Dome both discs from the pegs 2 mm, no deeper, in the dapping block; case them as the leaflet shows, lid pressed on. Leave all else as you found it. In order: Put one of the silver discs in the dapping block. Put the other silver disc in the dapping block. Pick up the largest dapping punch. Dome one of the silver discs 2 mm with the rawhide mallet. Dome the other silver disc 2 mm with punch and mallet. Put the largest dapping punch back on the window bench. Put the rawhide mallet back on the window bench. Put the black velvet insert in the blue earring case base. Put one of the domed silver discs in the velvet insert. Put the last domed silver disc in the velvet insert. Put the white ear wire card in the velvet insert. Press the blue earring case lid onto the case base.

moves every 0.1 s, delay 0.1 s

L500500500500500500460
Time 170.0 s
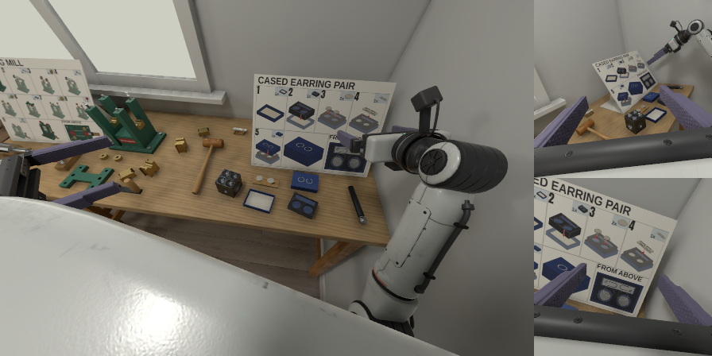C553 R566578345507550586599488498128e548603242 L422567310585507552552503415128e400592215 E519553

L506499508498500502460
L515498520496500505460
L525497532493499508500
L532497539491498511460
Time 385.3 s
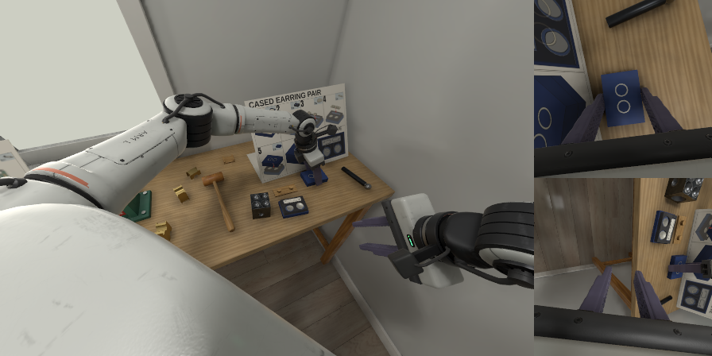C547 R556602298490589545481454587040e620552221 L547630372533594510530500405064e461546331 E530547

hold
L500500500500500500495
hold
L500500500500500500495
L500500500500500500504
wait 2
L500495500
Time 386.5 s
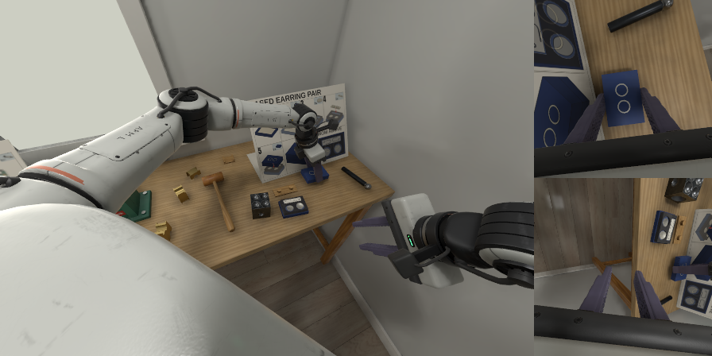C547 R556602298490589545481454587040e620552221 L546623371533594510530500405061e458542332 E530547

L480473470500504500500
L473478461500505500500
L470486456499505501500
L468495453499504501500e462488498
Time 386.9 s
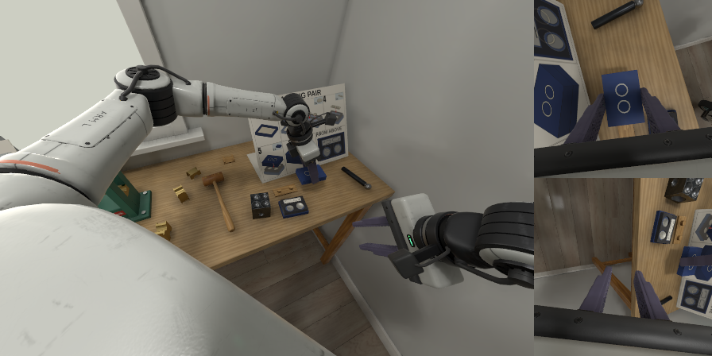C547 R556602298490589545481454587040e621552221 L536613355534594509524501403061e441534333 E530547

L467503452e464492496
L472510459e472500496
L480515470e482505497
L489518483498501501500e493506499
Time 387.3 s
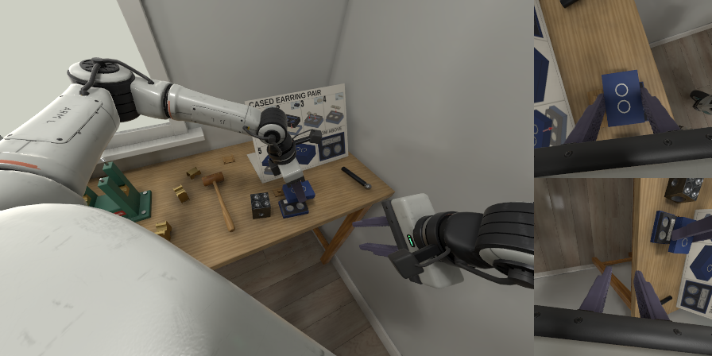C547 R556602298490589545481454587040e621552221 L524616338534594509522501402061e428533332 E530547

L497517494
L500513500
L500510500
hold
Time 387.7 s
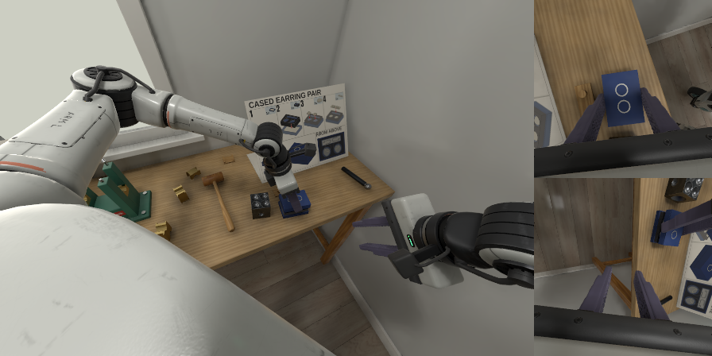C547 R556602298490589545481454587040e620552221 L523622336533594507521500402062e429536332 E530547

L500501500
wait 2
L500501500
L500502500501500499504
L500503500
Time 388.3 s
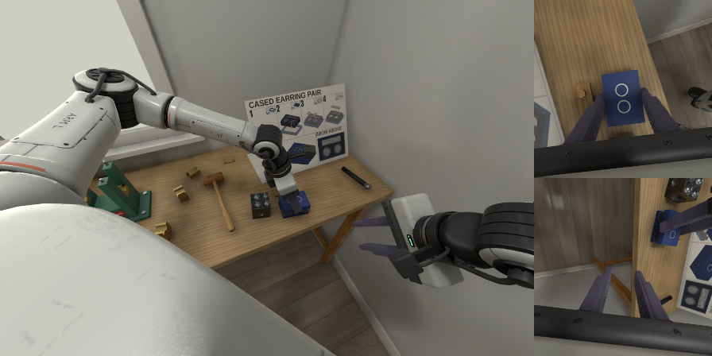C547 R556602298490589545481454587040e620552221 L523623336534594508521500402063e428536332 E530547

L500503500
L500503500
L500504500
L500505500
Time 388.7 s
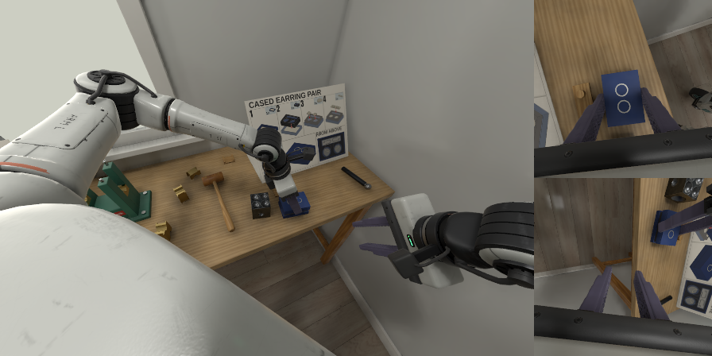C547 R556602298490589545481454587040e620552221 L523625336534594508521501402063e429537332 E530547

L500505500
L500504500
L500503500
L500502500
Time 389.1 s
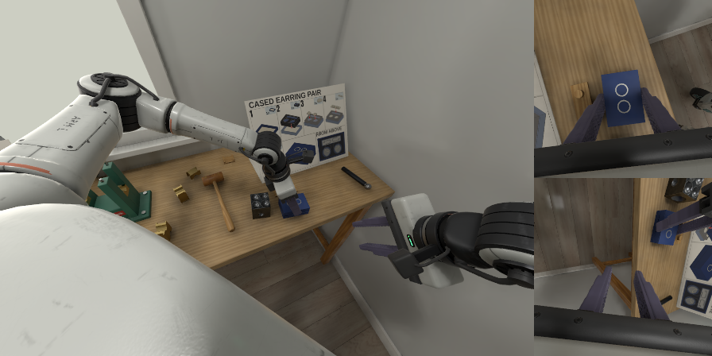C547 R556602298490589545481454587040e620552221 L523626336534594508521501402063e429538332 E530547

L500503500
L500504500
L500504500
L500505500
L500506500
L500507500
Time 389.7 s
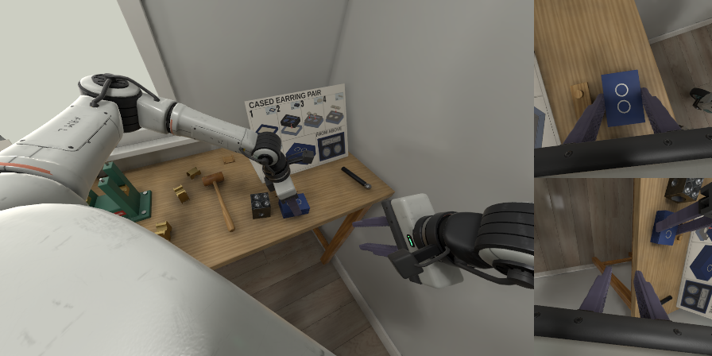C547 R556602298490589545481454587040e621552222 L523627337535593508521501402063e429538332 E530547

L500508500
hold
L500508501
hold
L500500501
L500499501
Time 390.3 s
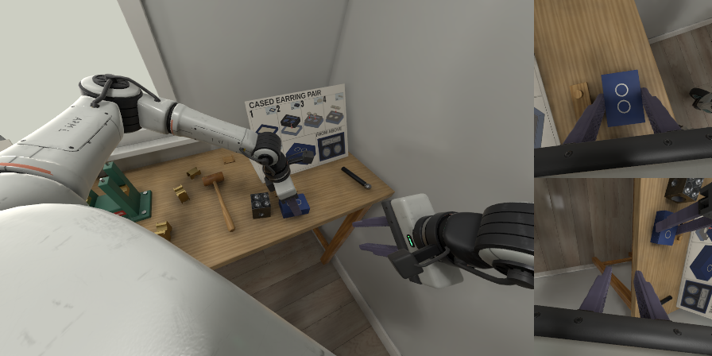C547 R556602298490589545481454587040e621552221 L523627337534594508521500402063e429538332 E530547

hold
hold
hold
hold
L500497499
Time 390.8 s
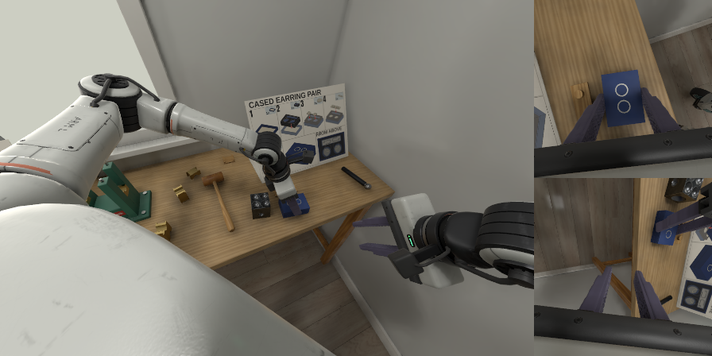C547 R556602298490589545481454587040e620552221 L523627337534594508521501402063e429538332 E530547

L500495499
L500495500
L500496500
hold
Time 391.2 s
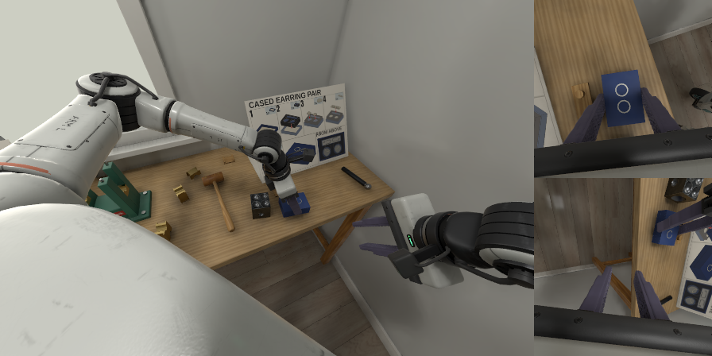C547 R556602298490589545481454587040e620552221 L523625336534594508521501402063e429537332 E530547

hold
hold
L500502501
L500504501
L500505500
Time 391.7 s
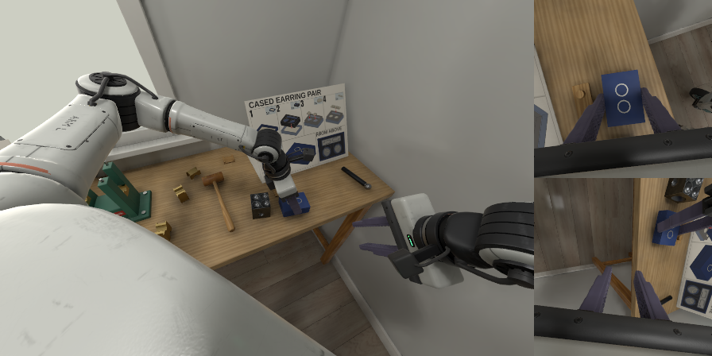C547 R556602298490589545481454587040e620552221 L523625337534594508521501402063e429538332 E530547

L500504499
L500503499
L500502500
hold
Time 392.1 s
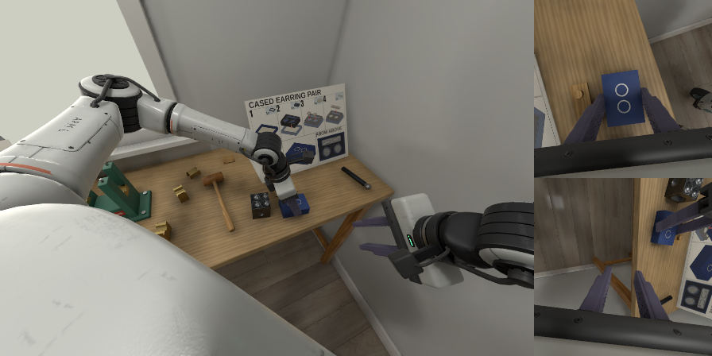C547 R556602298490589545481454587040e621552221 L523627337534594508521500402063e429538332 E530547

L500501500500499500522
hold
L500501500500500500500
hold
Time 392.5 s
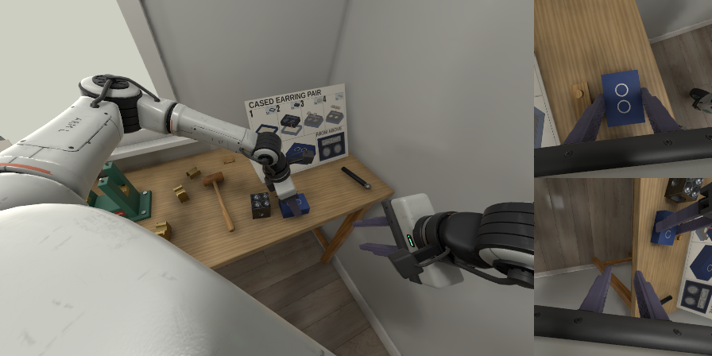C547 R556602298490589545481454587040e620552221 L523627336534594508522500402075e429538332 E530547

hold
hold
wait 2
L500495500
L500490500
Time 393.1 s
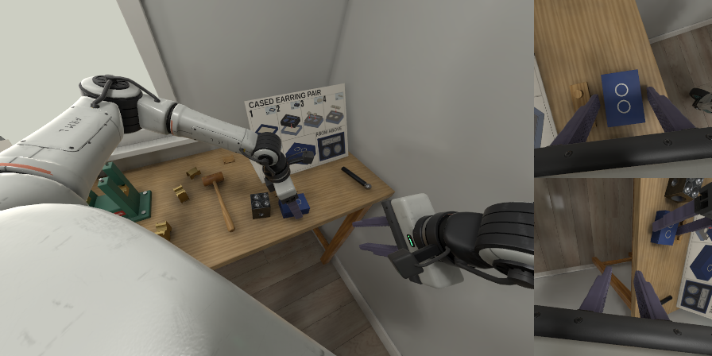C547 R556602298490589545481454587040e620552221 L523626336534594508522500402085e429538332 E530547

L500484500
L500479500
L500468500
L500457500e495479498
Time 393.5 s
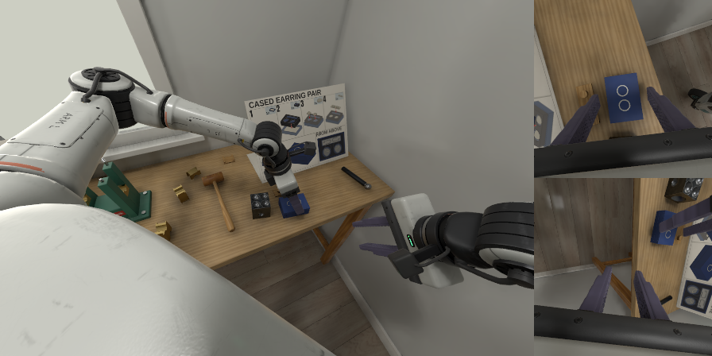C547 R556602298490589545481454587040e620552221 L523616336534594508522500402085e427534331 E530547

L500452500e496475497
L500453500e497479497
L500460500
L500469500
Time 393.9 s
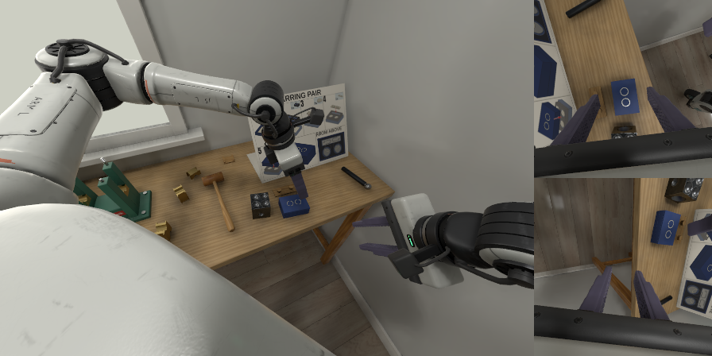C547 R556602298490589545481454587040e620552221 L523596336534594508522501402085e425525330 E530547

L500484500
L500495500
hold
hold
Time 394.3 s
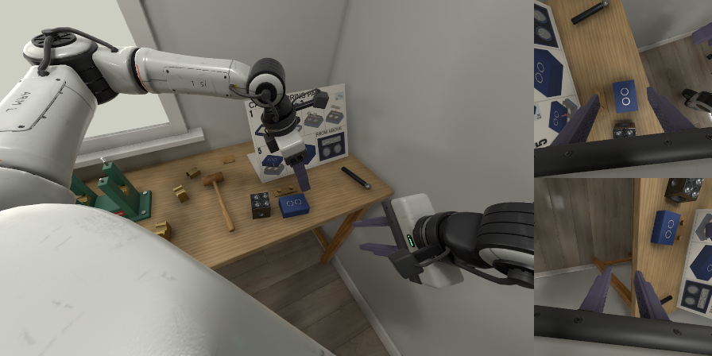C547 R556602298490589545481454587040e620552221 L523592336534594508522500402085e425523330 E530547

hold
hold
hold
hold
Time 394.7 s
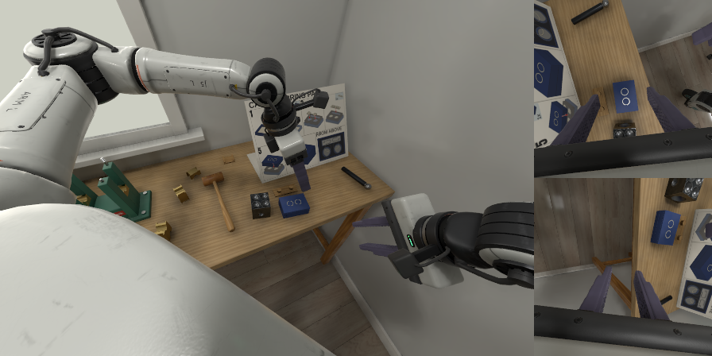C547 R556602298490589545481454587040e620552221 L523592336534594508522500402085e425523330 E530547

hold
hold
hold
hold
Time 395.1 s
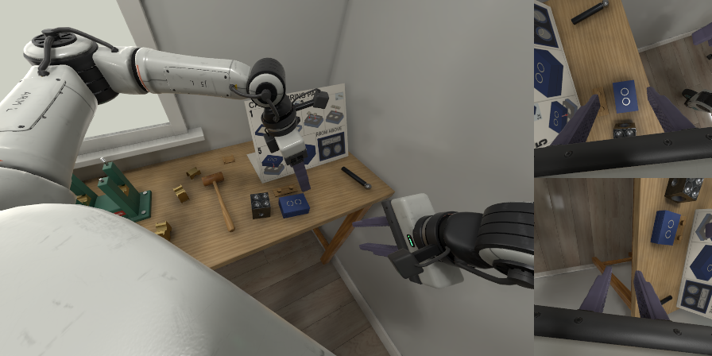C547 R556602298490589545481454587040e620552221 L523592336534594508522500402085e425523330 E530547

done
